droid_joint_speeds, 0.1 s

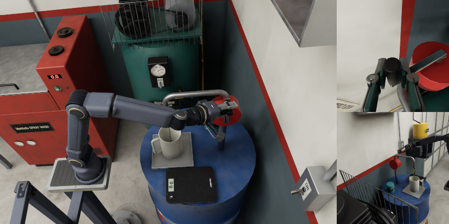R joints 11 16 6 93 -101 -33 8, 698 60 396, 81 47 -36, -41 0 -91, 21. Camera 535 -539 1073, -6 66 -75, 100 -1 -9

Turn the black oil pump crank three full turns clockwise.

[-0.33, 1.10, -0.30, -1.42, -0.74, -0.13, 0.89, 0.88]
